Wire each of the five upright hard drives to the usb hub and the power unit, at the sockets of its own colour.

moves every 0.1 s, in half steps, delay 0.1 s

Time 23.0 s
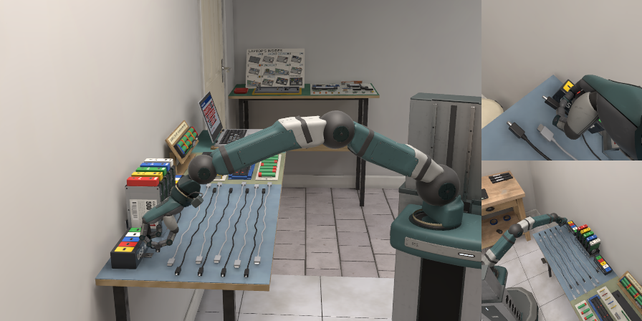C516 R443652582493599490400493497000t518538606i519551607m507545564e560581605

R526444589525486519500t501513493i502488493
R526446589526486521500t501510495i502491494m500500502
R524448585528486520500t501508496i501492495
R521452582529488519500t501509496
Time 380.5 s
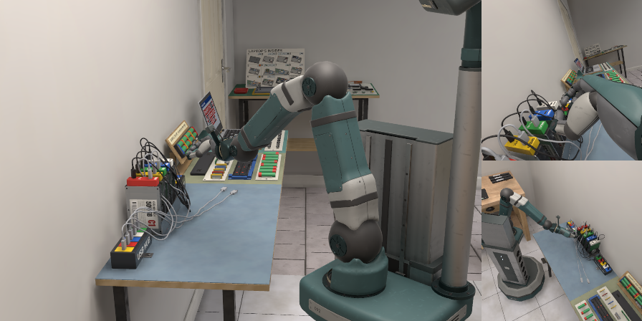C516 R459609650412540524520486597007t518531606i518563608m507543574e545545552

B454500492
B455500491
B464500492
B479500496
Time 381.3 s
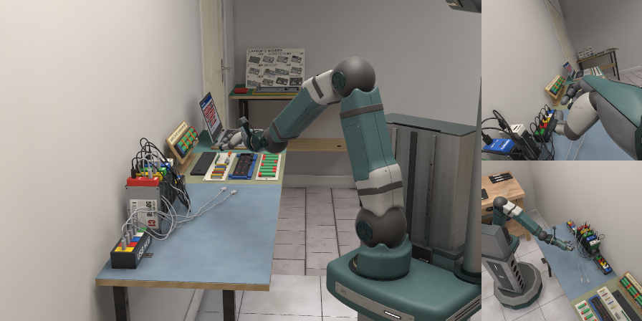C516 R480609670413540527524486596007t518531606i518563608m507543574e562545569

hold
hold
hold
hold
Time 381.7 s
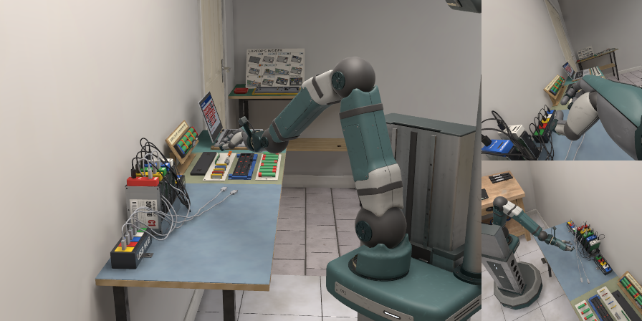C516 R481609671413540528524486596007t518531606i518563608m507543574e562545569

hold
R502502506501500497500t500498500i500502500
R503504515502500492500
R504506531504500481500
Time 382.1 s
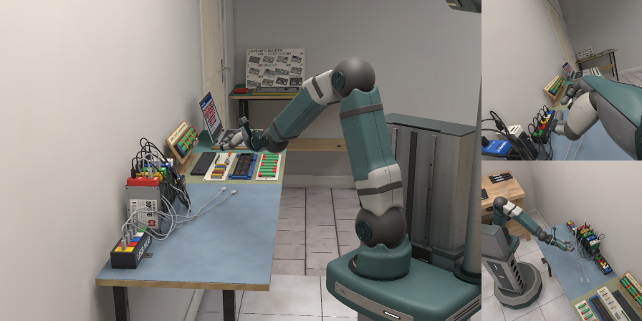C516 R481610672414542528524485596009t518530606i518564608m507543574e562545569

R506510544505498472500
R507512550507496467500
R509512552504494463500
R507510550504494463500
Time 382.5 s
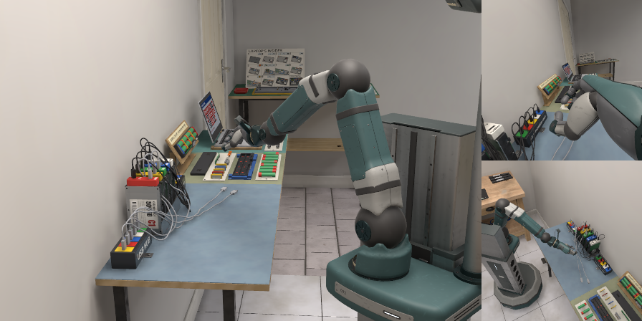C516 R483612682424558528518477596010t518529606i518565608m507543574e561547574

R507510550506492462500
R508510548506490462500
R507512546504488463500
R506516544503488464500
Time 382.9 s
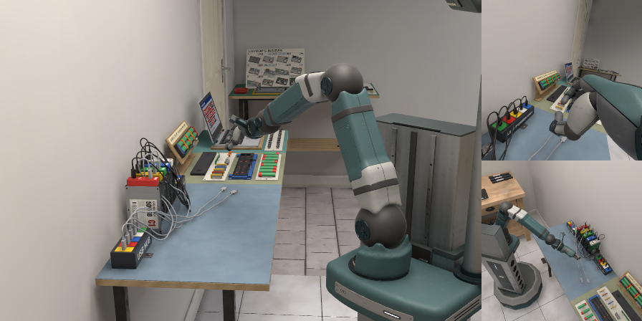C516 R485616692441577526503470595010t518529606i518565608m507543574e558550580

R506520542503486464500
R504522538504484466500
R505524535502484467500
R502528532502482467500
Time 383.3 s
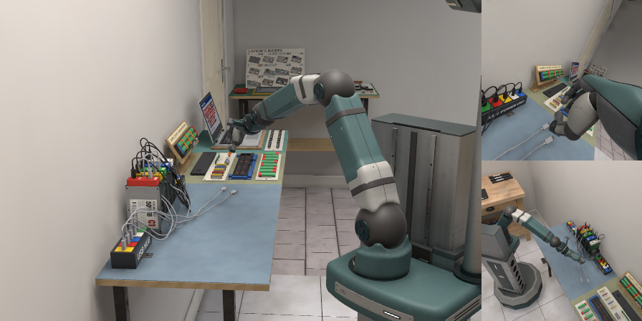C516 R486621701461589522485470594010t518529606i518565608m507543574e555554588

R501532531502480467500
R501536526500480468500
R501538523500480468500
R501542519502478470500
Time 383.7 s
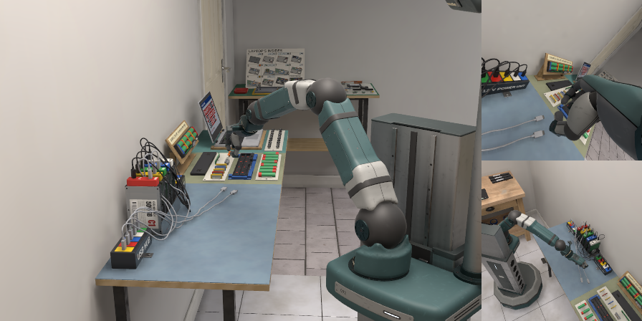C516 R487628707481596518464476590010t518529606i518565608m507543574e551561596

R500544514502476470500
R499546513500476471500
R498548511498476472500
R498550508499476474500
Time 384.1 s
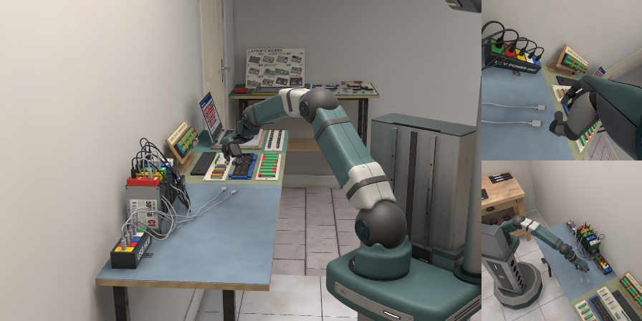C516 R488638710500599517444486582010t518529606i518565608m507543574e548568603

R498548508499476474500
R498542508498480479500
R500534507500484486500
R499522503501490490500
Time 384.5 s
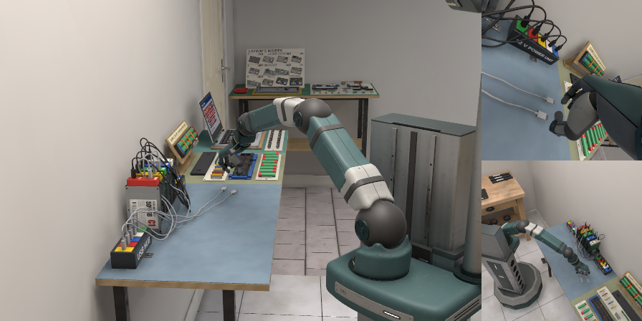C516 R488648712515597517430498571010t518529606i518565608m507543574e544576609

R498512501499494496500
R498506501
R500502500500500500500
hold
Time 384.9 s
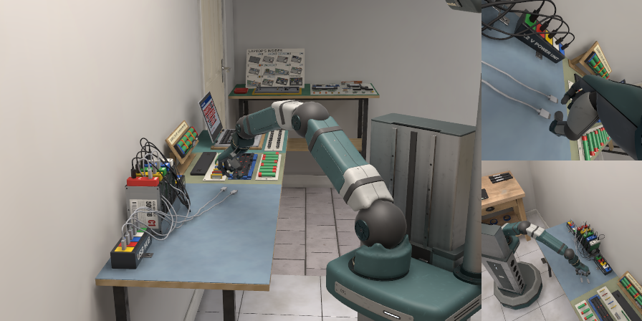C516 R488651712517597518427500569010t518529606i518565608m507543574e543578610

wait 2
R498514497
R497530492
R495544489
R492548488
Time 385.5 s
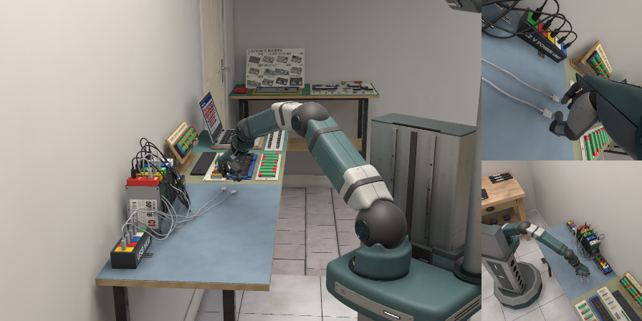C516 R488654712517597518427500569010t518529606i518565608m507543574e543578610

R494544492500500500500
R497534495
R501528497500500500500
R499522498
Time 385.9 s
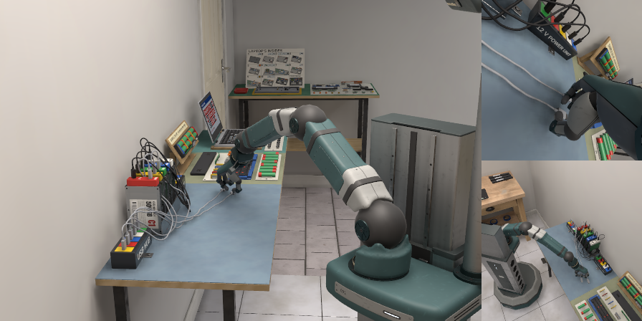C516 R487663710517597518427500568010t518529606i518565608m507543574e542581611

R500514500
hold
hold
Rt500505500i500495500
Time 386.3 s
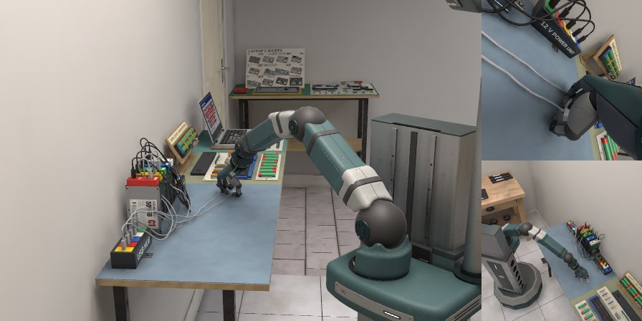C516 R487666710516597518427500568010t518529606i518565607m507543574e542582612

hold
hold
Ri501496500
Rt500501500i501496500
Rt500501500i501496501
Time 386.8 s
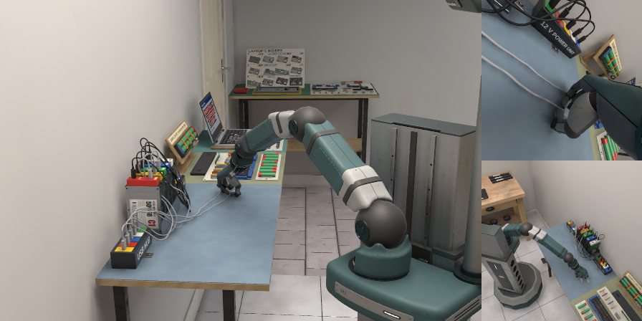C516 R487666710516597518427500568003t518534606i518561607m507543574e541582612

Rt500502500i500496501
Rt500503500i500496500
Rt500503500i500495500
Rt500503500i501495500
hold
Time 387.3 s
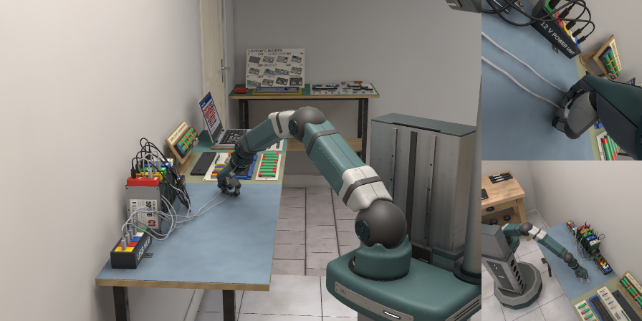C516 R486666710516597518427500568000t518537606i519556608m507543574e541582612

Rt500500499i500498499
Rt500503498i500496498m500500498
Rt501505497i501495497m500500497
Rm500500497
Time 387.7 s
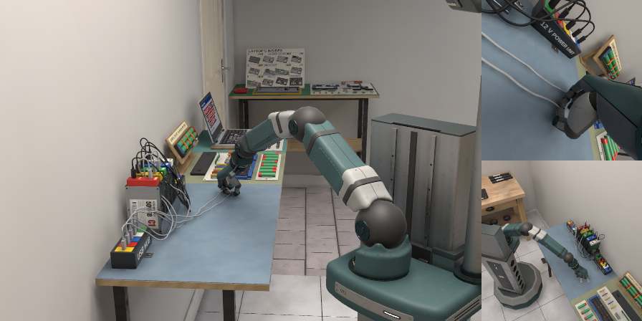C516 R486666710516597518427500568000t518537606i519554608m507543574e541582612

Rm500500497
Rt500504498m500500497
Rm500500497
Rm500500497
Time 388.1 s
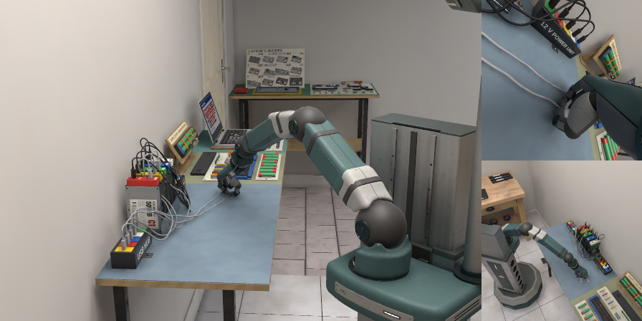C516 R487666710516597518427500568000t518538606i519554607m507544569e541582612

R502502499t501506497i501494497m500500497
R502490499t501510494i502490494m500500497
R501474497t501513493i502487492m500500497
R498454494501502502500t501511494i502489493
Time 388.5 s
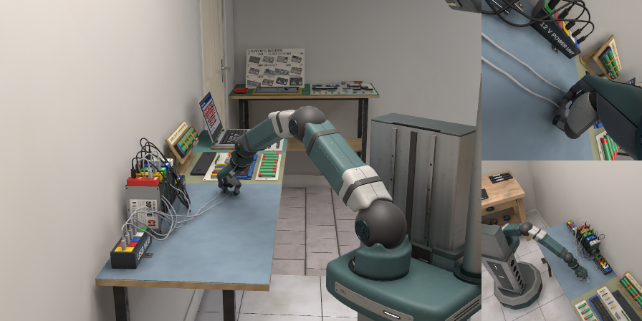C516 R487665710517597518427500568000t518539605i519554607m507544566e542581611

R497444488499504506500t501507497i502492496m500501498
R493442478499512513500t500503499i500495498
R492446470497520521500t500502499i499496498m500501501
R491450465496524527500m500500502
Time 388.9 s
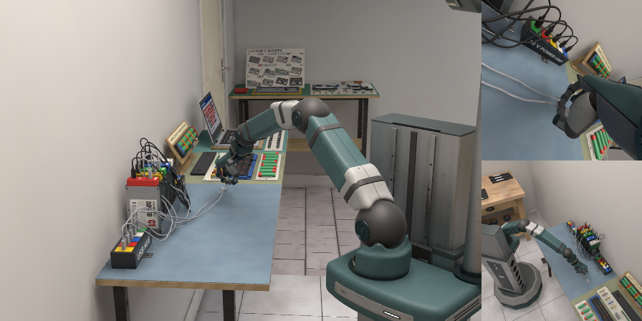C516 R485653706511598516432495573000t518539606i520553608m507545563e543575607

R490454463497526528500m500499503
R489456466497524528500
R489458466496524529500
R490462468496524529500
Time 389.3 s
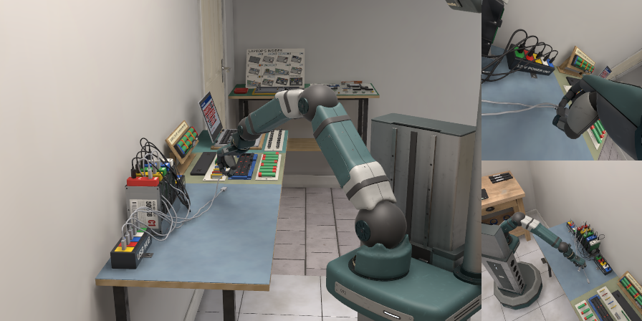C516 R482643698492599514449484584000t518539606i519553608m507544566e546565599

R492464467496522529500
R493464468494522531500
R493464471494520531500
R493466471494520531500
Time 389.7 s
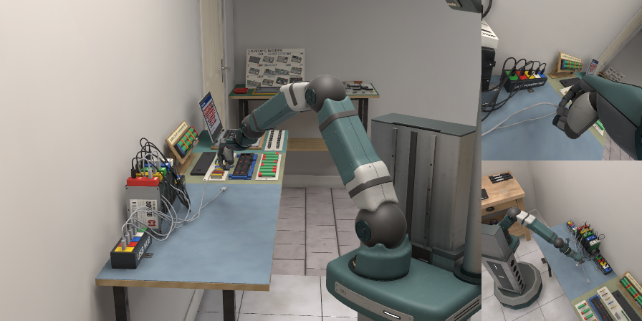C516 R480635692472595513469478592000t518539606i519553608m507544566e550558591

R492468470492518532500
R492468470492518532500
R493468471492518532500
R493468471492516532500
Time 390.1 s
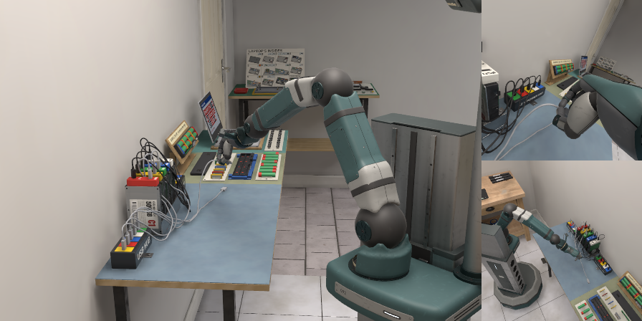C516 R478627685452586514488477597000t518539606i519553608m507544566e553553585

R491468472492516532500
R491468472491514533500
R488470472491514533500
R485470471489512534500
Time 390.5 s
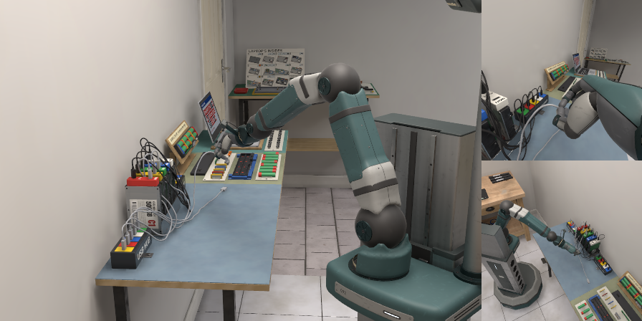C516 R475620679434573516505482598000t518539606i519553608m507544566e556550578

R484470472489512534500
R480472475490510536500
R476474475489508534500
R472476476487508535500
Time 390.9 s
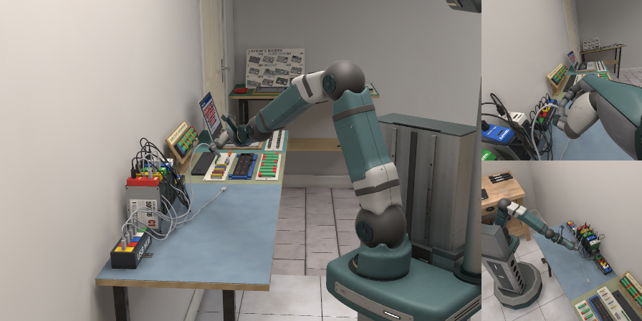C516 R471613673418555518517493598000t518539606i519553608m507544566e558547574

R467478476487506535500
R461482481487504535500
R457486486486504536500
R451492492485502534500
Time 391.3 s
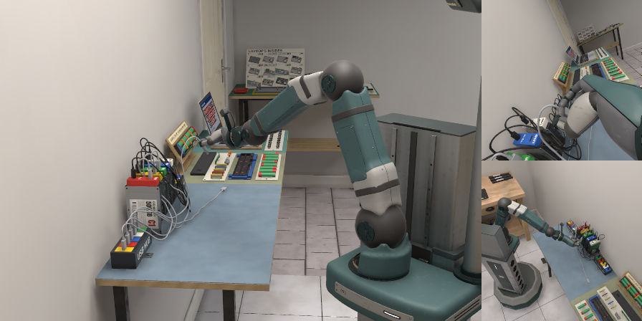C516 R463607669407533517521508597000t518539606i519553608m507544566e557547572

R446496495485502534500
R443500497485502534500
R442504500485500534500
R442506500485500532500
